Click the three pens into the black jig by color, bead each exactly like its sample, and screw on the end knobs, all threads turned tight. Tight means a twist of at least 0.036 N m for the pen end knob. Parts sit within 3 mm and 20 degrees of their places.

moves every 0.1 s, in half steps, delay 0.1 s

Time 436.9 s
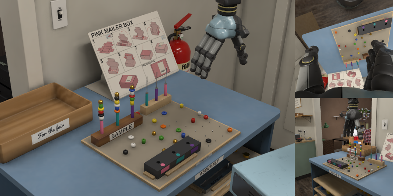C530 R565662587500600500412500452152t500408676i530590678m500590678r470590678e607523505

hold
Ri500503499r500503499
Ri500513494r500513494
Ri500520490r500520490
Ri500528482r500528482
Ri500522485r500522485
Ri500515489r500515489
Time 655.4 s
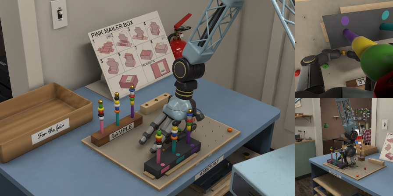C530 R528732574487599490421484440015t500479658i530623658m500518660r470625657e583562550

Rt500503500m500495500
Rt500500499i500501499m500499499
Rt500501499i500499501m500497498r500495504
Ri500494505m500496497r500493506
R500498500t500503499i500492506m500495498r500493506
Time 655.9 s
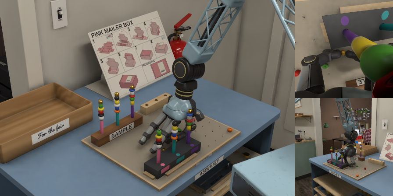C530 R528732574487599490421483440010t500481658i530623659m500514660r470624657e583562550

R500494500i500492506r500492506
R500488500i500492506r500492506e501490493
R500482500t500503499i500492505r500492506e501486490
R500480500t500503499i500492505r500492505e503486489
R500480500m500496499r500492505e506486490
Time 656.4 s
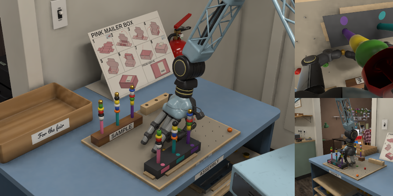C530 R528730574487599490421483440008t500481657i530613667m500513659r470613666e584560549

R500484500i500494503r500493504e507488492
R500490500t500503499i500495503r500493504e504494495
Rt500504498i500495503e502498499
hold
R500500500
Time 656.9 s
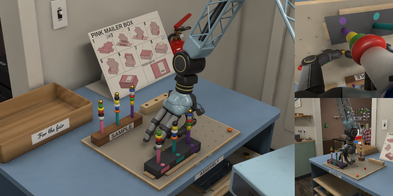C530 R528727574487599490421483440008t500481658i530602673m500513660r470602673e585558547

R500482500
R500450500
R500414500
R501390497500498500500t500503499i500499500m500495498
R500380496498486501500
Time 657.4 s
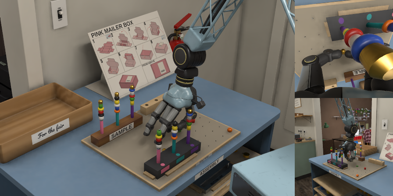C530 R528717574487599490421483440007t500482657i530601674m500513660r470600674e588552543

R498378488498468501500e541438442
R496394477498450501500e534452451
R494424462499432498500e526470469
R494456453499422498500e520488486
R493478444497418499500e510496497
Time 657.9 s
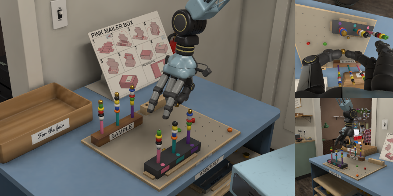C530 R527690569490599487445484418007t500482658i530600674m500513661r470600674e597538529

R493494435497418499500
R493504431498420501500
R493510435500426500500
R495514443500438500500
R495512459499456498500
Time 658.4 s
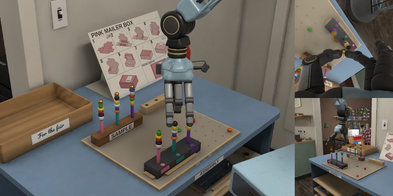C530 R526688553502599484513483402007t500482658i530600674m500513661r470600674e598537529

hold
hold
hold
R500500500498500501500
hold
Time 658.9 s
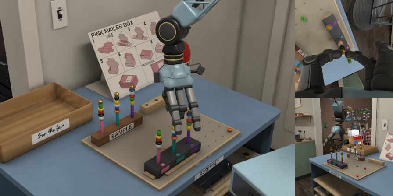C530 R525689548506599484531483407007t500482658i530600674m500513661r470600674e597538529

hold
R499502498
R497504499
R497506499
R500506500
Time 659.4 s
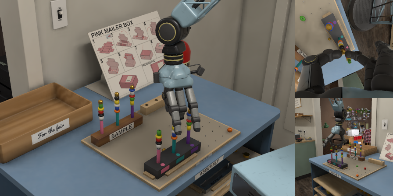C530 R525690548505598483532483407007t500482658i530600674m500513661r470600674e597539530

R502506499
R500506500
R500508500
R500510500
Rm500494497
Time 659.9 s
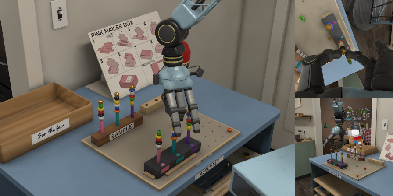C530 R525691548505598483532483407007t500482658i530600674m500513661r470600674e596539531

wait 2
Rt500501500m500497499
R499502498t500500501m500499500
Rt500499500m500501500
hold
Rt500498500m500502500
R502500499503498501500t500498500m500502500
R503498501505488502500t500494500i500502499m500506500r500502499
R503498501508476502500t500493500i500513492m500508500r500513492
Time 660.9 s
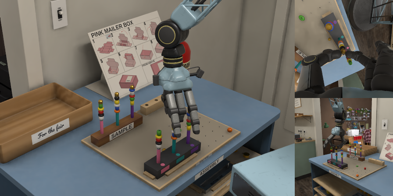C530 R525692548505599484532483407010t500481658i530600674m500514660r470600674e596539531

R503506501509470504500t500496500i500518488m500506500r500516490
R504514500510470506500i500519488r500516489
R502512499507480505500i500514490r500513490
Rr500509493
R500500500500500500500i500504497r500506495
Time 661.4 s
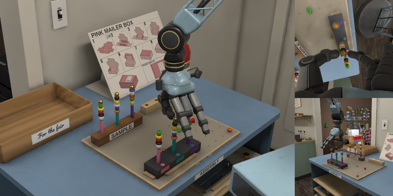C530 R526693548505600492552491415022t500476657i530618662m500521660r470616664e596538529

hold
Rt500502501i500502498m500498500r500501499
Rt500505500m500494499
hold
Rt500505500m500495500
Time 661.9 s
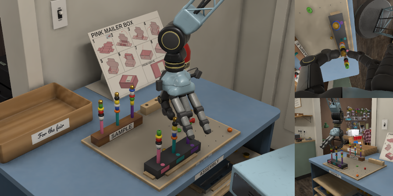C530 R525694548504600493553491415017t500478658i530624657m500518660r470624657e596538529

Rm500495500
Rt500499500m500499500
Rt500500499i500497503m500497498r500497502
Rt500502498i500493506m500494496r500493506
R500500500500504500500t500503498i500493506m500493496r500493506
R500500500500526500500t500505498i500492506m500492497r500492506
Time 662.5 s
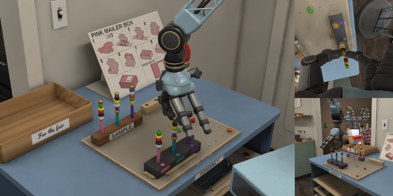C530 R526694548504600493553491415012t500480658i530623659m500515660r470622659e596538529

R500500500500552500500i500492506r500492506
R498500501500578500500i500492506r500492506
R498500501500596500500i500492505r500492505
R498500501502604499500i500492505r500492505
R500500500502606499500i500492505r500492505
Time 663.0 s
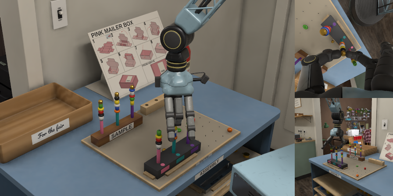C530 R525694548500600491503491400010t500481657i530611668m500514660r470610668e593536525

R500500500500606500500i500492505r500492505
R500500500500606500500i500492505r500492504
R501500502500606500500
R500500500500606500500
R501500502500604500500i500499500r500496501
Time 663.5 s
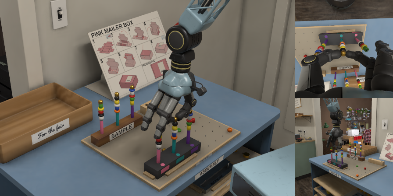C530 R525694548493600495420492440010t500481657i530599675m500514660r470598675e587531514

R501500502500600500500
R500500500500598500500
R500500500500596500500i500498501m500493496
R500500500500596500500
R500500500502596499500e451498450
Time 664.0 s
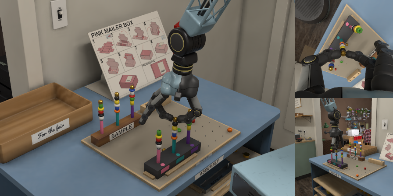C530 R525694549491600501402491518010t500481657i530598675m500514660r470594676e578529504

R502500499501596497500
R502500499499598498500
R501500502500598500500
R501500502502596499500
R500500500502596499500
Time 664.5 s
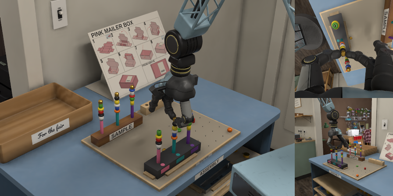C530 R525694549496600507451492587010t500481657i530596676m500514659r470594676e567529492

R500500500502598499500
R502500499500600500500
R502500499500602500500e445522455
R502500499500604500500
R499500498499606498500
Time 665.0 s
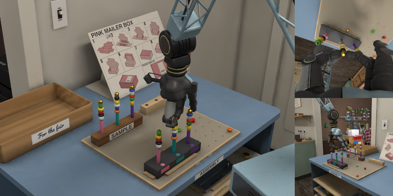C530 R526694549503600507545492589010t500481657i530596676m500514659r470594676e554532481

R500500500499606498500
R500500500502606499500
R500500500502604499500
R500500500500604500500
R500500500500602500500
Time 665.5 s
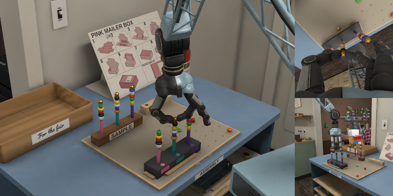C530 R526694548508600501599492514010t500481657i530596676m500514659r470594676e541539472

R500500500500590500500
R500500500500570500500
R501500502500538500500
hold
R500500500500502500500
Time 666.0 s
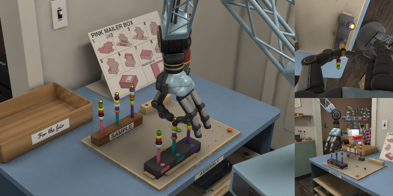C530 R526694548507600496585492447010t500481657i530596676m500514659r470594676e534545468

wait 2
R500498500t500503499m500495498
Rt500501499m500498499
R500498500t500499500m500501500
R500498500500494500500
R500494500500474500500t500499500
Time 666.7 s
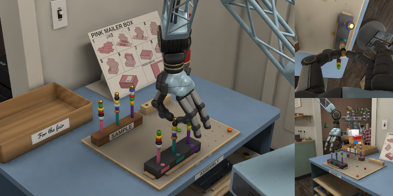C530 R526694548507600496584492447011t500480658i530596676m500515660r470594676e534545468

R500488500500448500500t500499500m500500499
R503486501500422500500t500497500i500504498m500503500r500504498
R503488501500404500500t500496500m500505500
R500494500500396500500t500497500i500514492m500505500r500515492e541470516
R500496500500394500500i500516490r500519489
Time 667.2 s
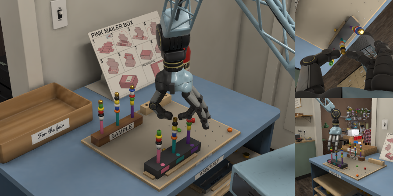C530 R526692548508600500600492496017t500478658i530598675m500518660r470596675e541539470

R499500498500394500500i500516490
R501500502500394500500i500515489r500515490
R501498502500396500500i500511491r500511492
R500498500500398500500i500508493
R502500499500402500500r500505496
